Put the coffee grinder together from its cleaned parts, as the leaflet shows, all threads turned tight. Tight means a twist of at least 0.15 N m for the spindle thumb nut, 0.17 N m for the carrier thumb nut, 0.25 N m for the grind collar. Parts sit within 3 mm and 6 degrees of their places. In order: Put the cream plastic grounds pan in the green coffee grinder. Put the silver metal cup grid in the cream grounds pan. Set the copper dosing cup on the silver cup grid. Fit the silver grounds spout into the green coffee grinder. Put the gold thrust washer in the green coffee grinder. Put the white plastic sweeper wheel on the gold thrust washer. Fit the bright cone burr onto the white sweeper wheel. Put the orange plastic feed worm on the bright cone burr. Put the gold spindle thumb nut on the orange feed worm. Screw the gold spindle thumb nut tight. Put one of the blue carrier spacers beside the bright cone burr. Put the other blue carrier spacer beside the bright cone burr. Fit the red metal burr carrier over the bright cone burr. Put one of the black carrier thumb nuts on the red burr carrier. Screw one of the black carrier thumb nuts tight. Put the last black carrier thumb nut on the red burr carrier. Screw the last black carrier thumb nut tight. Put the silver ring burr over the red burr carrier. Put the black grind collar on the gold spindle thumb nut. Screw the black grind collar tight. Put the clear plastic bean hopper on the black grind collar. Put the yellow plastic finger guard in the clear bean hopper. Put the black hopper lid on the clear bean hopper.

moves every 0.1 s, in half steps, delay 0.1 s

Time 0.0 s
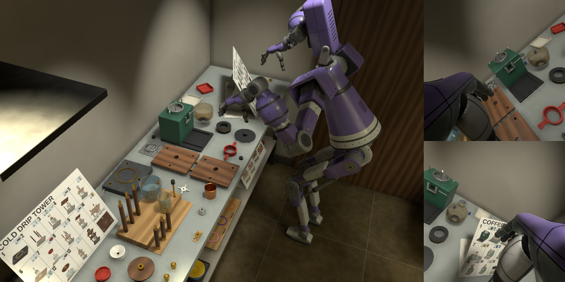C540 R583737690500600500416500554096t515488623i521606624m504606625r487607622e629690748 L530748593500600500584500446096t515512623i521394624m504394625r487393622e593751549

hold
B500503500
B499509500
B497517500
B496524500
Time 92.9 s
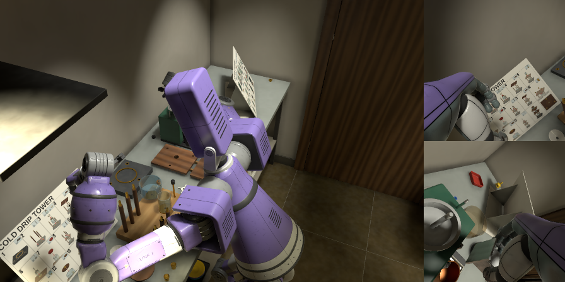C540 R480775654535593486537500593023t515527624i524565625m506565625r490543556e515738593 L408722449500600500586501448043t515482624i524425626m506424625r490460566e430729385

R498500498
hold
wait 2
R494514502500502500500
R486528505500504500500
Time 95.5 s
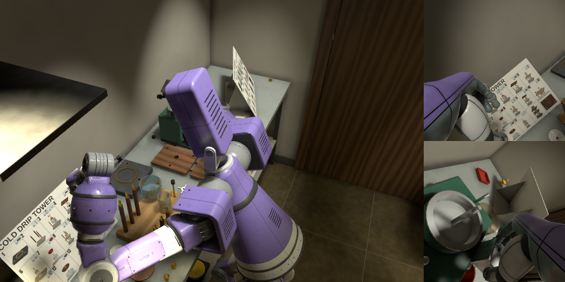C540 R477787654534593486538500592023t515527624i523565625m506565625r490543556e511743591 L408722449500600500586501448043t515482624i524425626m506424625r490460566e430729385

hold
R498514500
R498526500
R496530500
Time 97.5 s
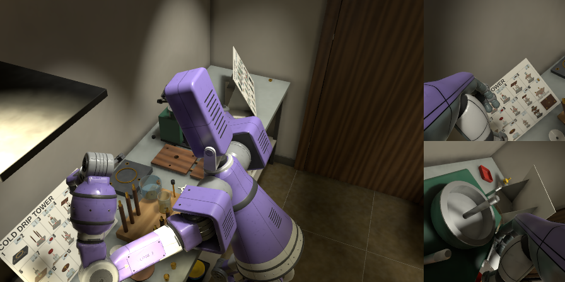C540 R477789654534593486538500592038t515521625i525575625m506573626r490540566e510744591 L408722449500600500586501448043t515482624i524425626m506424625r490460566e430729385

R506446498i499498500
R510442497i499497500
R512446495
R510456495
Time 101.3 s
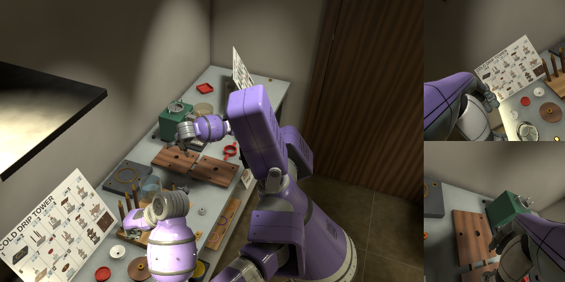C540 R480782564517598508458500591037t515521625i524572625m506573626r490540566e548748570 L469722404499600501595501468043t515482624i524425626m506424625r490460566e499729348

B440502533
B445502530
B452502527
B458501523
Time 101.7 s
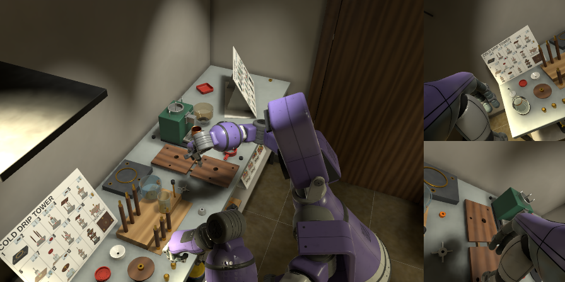C540 R491782552516598509451500587037t515521625i524572625m506573626r490540566e560748562 L493722391499600501597501476043t515482624i524425626m506424625r490460566e532729336

B467501518
B479501512
B490501506
hold
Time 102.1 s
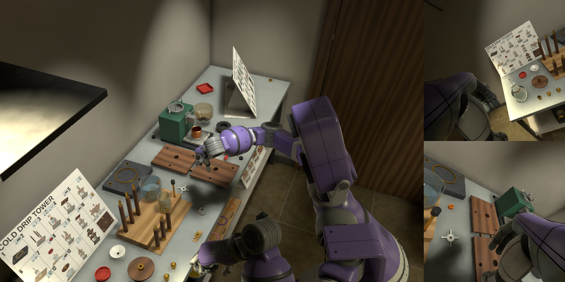C540 R497782546516598510448500585037t515521625i524572625m506573626r490540566e566748559 L506722385499600500598501480043t515482624i524425626m506424625r490460566e547729332

hold
hold
hold
hold
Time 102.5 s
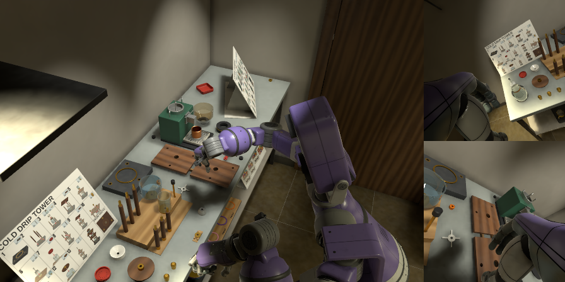C540 R497782546516598510448500585037t515521625i524572625m506573626r490540566e566748559 L505722385499600500598501480043t515482624i524425626m506424625r490460566e547729332

hold
hold
R500502500 L500502500
R500516500e497536492 L498514500e496516502
R500534500500500498500e497566488 L498532500500500498500e490536503
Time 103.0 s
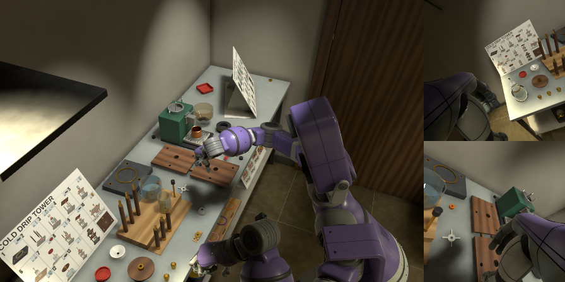C540 R497783546516598510448500585037t515521625i524572625m506573626r490540566e566750558 L505724385499600500598501480043t515482624i524425626m506424625r490460566e547730332

R502548500e498564494 L498548500e492546501
R500548500e500546502 L500548500e500544494
R500542500e500536506 L502542500e501538494
R500534500e498534504 L502534500500500502500e496536498
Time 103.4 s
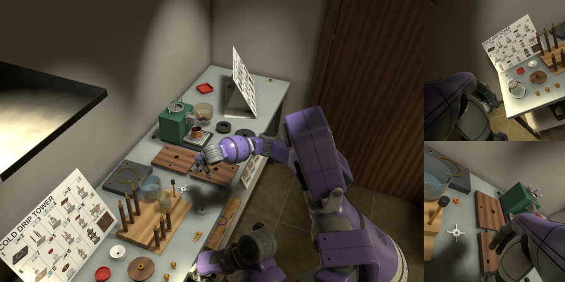C540 R497794546517598510448501585037t515521625i524572625m506573626r490540566e566762558 L505734385500600500598500480043t515482624i524425626m506424625r490460566e546740332

R500518500500500502500e496530504 L502520500e490528503
Re498512504
L500498500
hold
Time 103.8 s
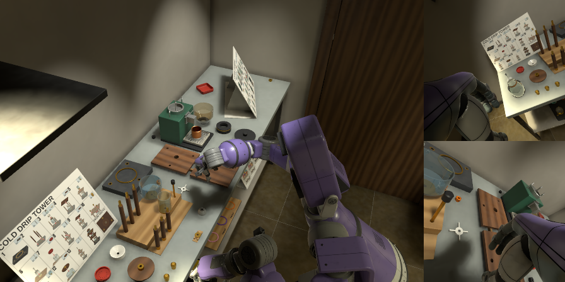C540 R497795546516598510448500585037t515521625i524572625m506573626r490540566e565765559 L505736385499600500598501480043t515482624i524425626m506424625r490460566e545743332

hold
hold
R496504474498492502500
R493508444496482504500
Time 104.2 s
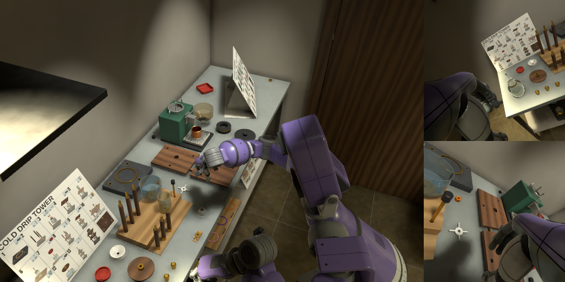C540 R496796542514599509444500583037t515521625i524572625m506573626r490540566e565766558 L505736385500600500598500480043t515482624i524425626m506424625r490460566e545743332

R493512418497474506500
R492516404495470506500
R491518394493466507500
R489516397491466507500e476522474
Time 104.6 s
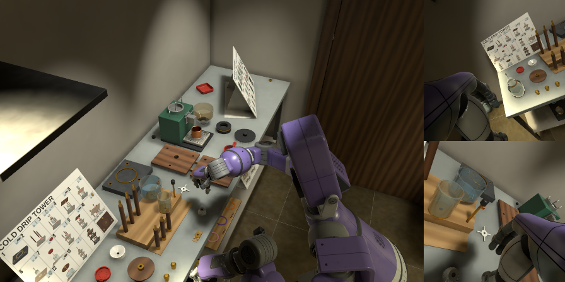C540 R494799524508599508429500570037t515521625i524572625m506573626r490540566e560771554 L505736385500600500598500480043t515482624i524425626m506424625r490460566e545743332

R489516395491466507500e474522472
R489516397491466507500e473526468
R490526399490468505500e477530466
R490538408490470505500e485530467
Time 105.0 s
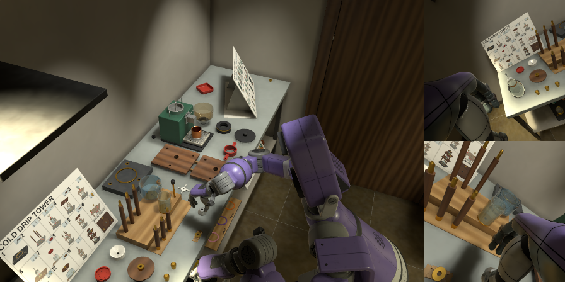C540 R492803501502600503413500550037t515521625i524572625m506573626r490540566e555777547 L505736385500600500598500480043t515482624i524425626m506424625r490460566e545743332

R493562438494480504500e502532480
R498580472496490502500e517530491
R501572492
R502554500
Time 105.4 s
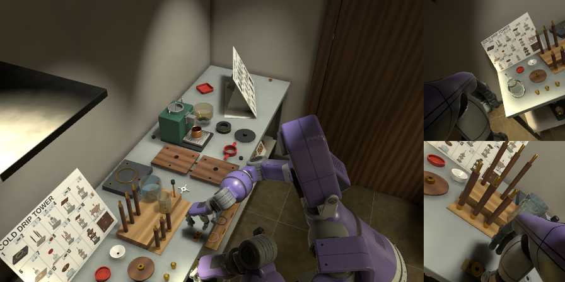C540 R491818492500600500409500541037t515521625i524572625m506573626r490540566e556783543 L505736385500600500598500480043t515482624i524425626m506424625r490460566e545743332

R500528502
hold
hold
R500500500
R500502500
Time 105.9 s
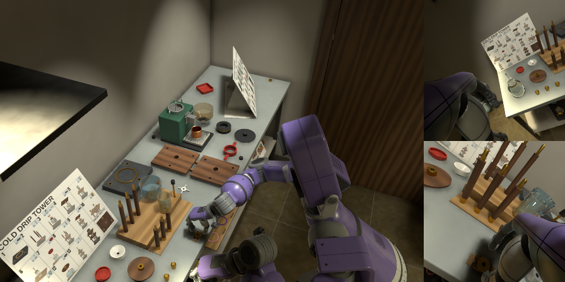C540 R491821492500600500409500541037t515521625i524572625m506573626r490540566e558784543 L505736385500600500598500480043t515482624i524425626m506424625r490460566e545743332

R498514498
R496528496500498500500t500503500i500498500m500497500
R496532496t500506500i500495500m500494500
R500530498
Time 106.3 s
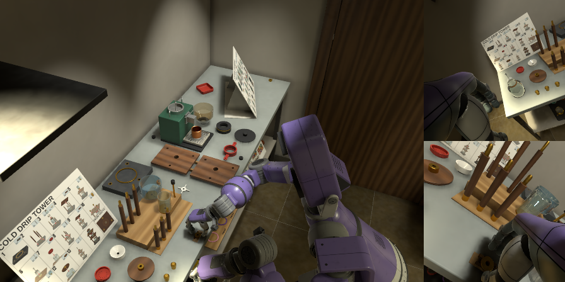C540 R490826492500600500408500540032t515523625i524570625m506570626r490540566e559786542 L505736385500600500598500480043t515482624i524425626m506424625r490460566e545743332

R502518500t500505500i500495500m500494500
R500506500t500505500i500495500m500494500
Rt500505500m500494500
Rt500505500i500495500m500494500
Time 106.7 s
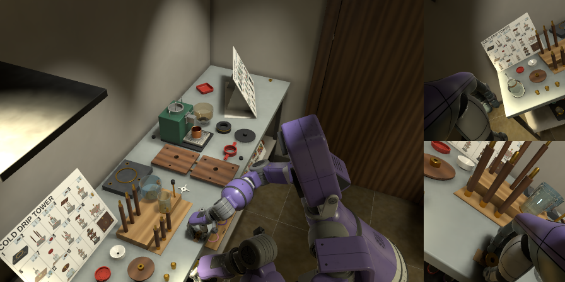C540 R490828492500600500408500540021t515528625i524565625m506564626r490540566e559787542 L505736385500600500598500480043t515482624i524425626m506424625r490460566e545743332

Rt500500499i500495500m500500499
Rt500504499i500499500m500497499
Rt501509498i499499499m500496498r500500499
Rt501511498i499499499m500495499r500500497
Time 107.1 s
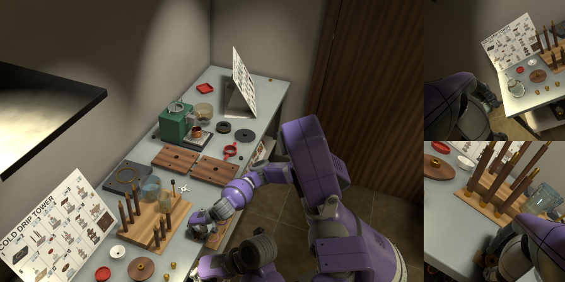C540 R490828492500600500408500540020t515528625i524563626m507563626r490540566e559787542 L505736385500600500598500480043t515482624i524425626m506424625r490460566e545743332

Rt501508498
Rt500507498i500496499r500500497
Rm499495498r500500497
hold
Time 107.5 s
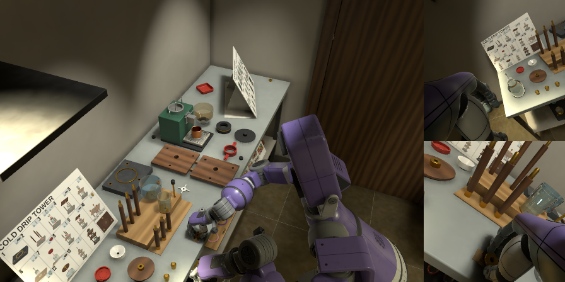C540 R490828492500600500408500540019t515529624i524564625m506562626r490540562e559787542 L505736385500600500598500480043t515482624i524425626m506424625r490460566e545743332

Rt500508498r500500497
Rm500496498
R500498500r500501498
R500482500r500501498
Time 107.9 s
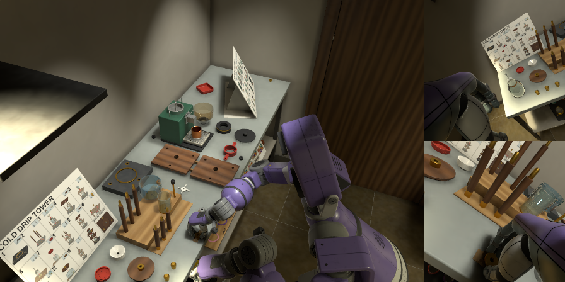C540 R490828492500600500408500540018t515529624i524564625m506562626r490541559e559787542 L505736385500600500598500480043t515482624i524425626m506424625r490460566e545743332

R500462500i499496499
R500440500r500501498e480476506
R500420502
R495408510500498500500
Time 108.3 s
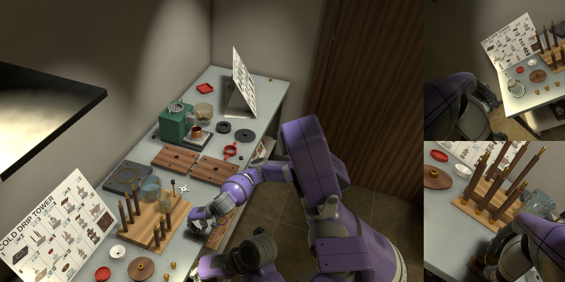C540 R490815492500600500408500540018t515529624i524564625m506562625r490542557e556782543 L505736385500600500598500480043t515482624i524425626m506424625r490460566e545743332

R490408521500494498500t500509498m500495499
R479418540502490498500t500510498r500501499
R471428559500486500500
R466438571500484500500i499495499m500495498
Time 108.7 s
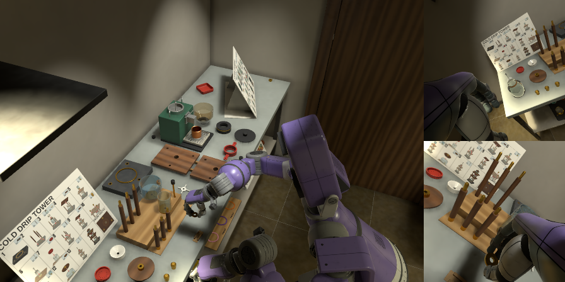C540 R486797500500600500406500533018t515530625i524564625m506562626r490543556e554774548 L505736385500600500598500480043t515482624i524425626m506424625r490460566e545743332

R464440575500482500500
R462442577500482500500e519452535
R464444575500482500500
R464446575500482500500
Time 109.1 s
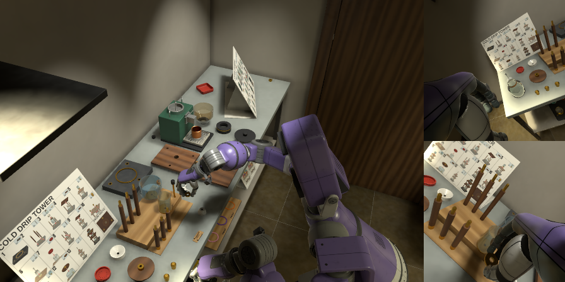C540 R477783519501600500402501519018t515530625i523564626m506562626r490543556e557764555 L505736385500600500598500480043t515482624i524425626m506424625r490460566e545743332

R469454565500486500500
R474462552500488502500
R483472536500492502500
R492486519
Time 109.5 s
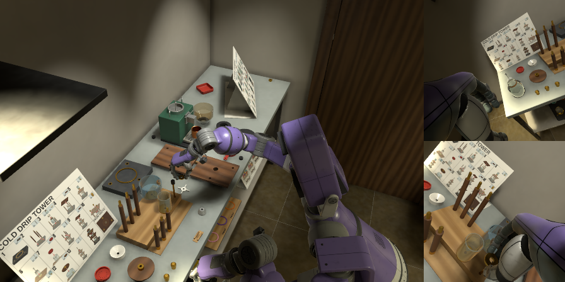C540 R472776529500600500401500511018t515530625i523564626m506562626r490543556e558759557 L505736385500600500598500480043t515482624i524425626m506424625r490460566e545743332

hold
hold
hold
B503499498
B510494492
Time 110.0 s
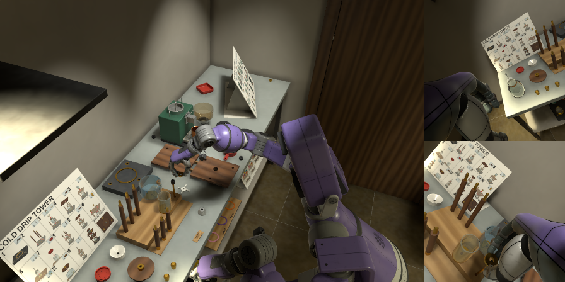C540 R472776529500600500401500511018t515530625i523564626m506562626r490543556e557759557 L505736385500600500598500480043t515482624i524425626m506424625r490460566e544743332

B519488484
B529481476
B539475469
B545471463
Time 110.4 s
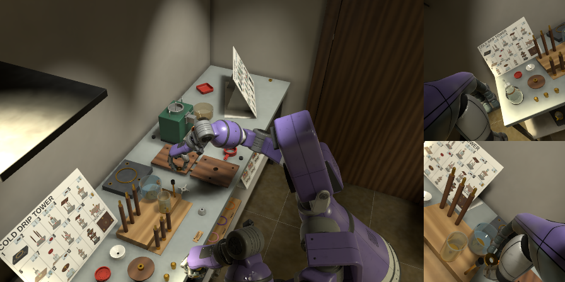C540 R467775547500600500402500518018t515530625i523564626m506562626r490543556e554759569 L490736401499600500596501473043t515482624i524425626m506424625r490460566e526743345

B550467458
B552466457
B553465456
B553465456
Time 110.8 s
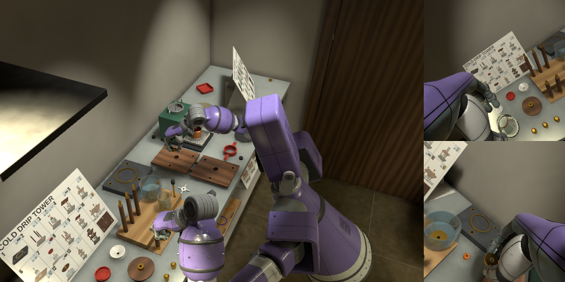C540 R461776577500600500404500529018t515530625i523564626m506562626r490543556e550759592 L467736430500600500593500462043t515482624i524425626m506424625r490460566e493743374

B550467458
B545470462
B539474467
B532480473
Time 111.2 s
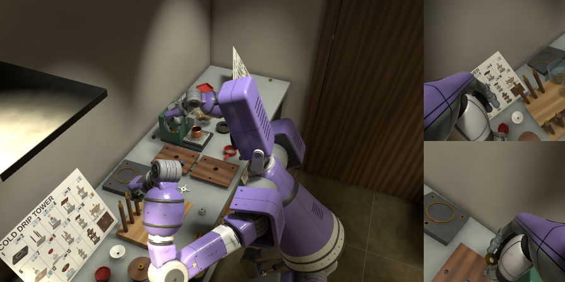C540 R459776614500600500409500541018t515530625i523564626m506562626r490543556e549759613 L445736467500600500587500450043t515482624i524425626m506424625r490460566e466743404

B522486481
B512493490
hold
hold
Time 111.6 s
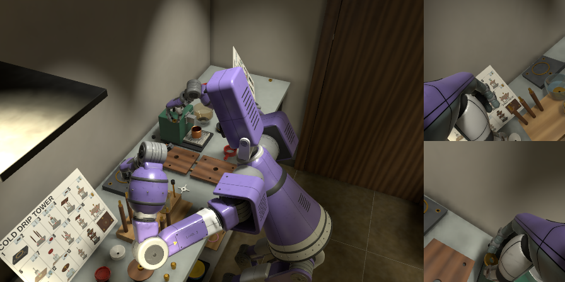C540 R459776624500600500411500545018t515530625i523564626m506562626r490543556e549759620 L440736478500600500585500447043t515482624i524425626m506424625r490460566e459743414

hold
hold
hold
R498490524500494500500
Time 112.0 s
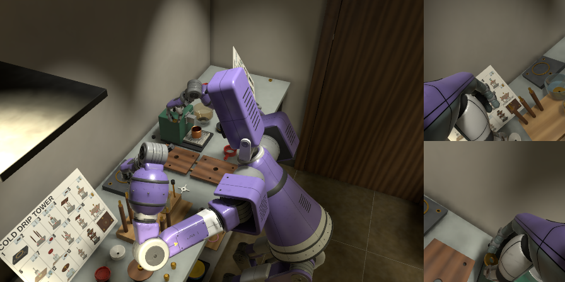C540 R459776623500600500411500545018t515530625i523564626m506562626r490543556e549759619 L440736477500600500585500447043t515482624i524425626m506424625r490460566e459743413

R496478550500488500500
R496468577500484500500
R496468593500480500500
R493472605500476500500
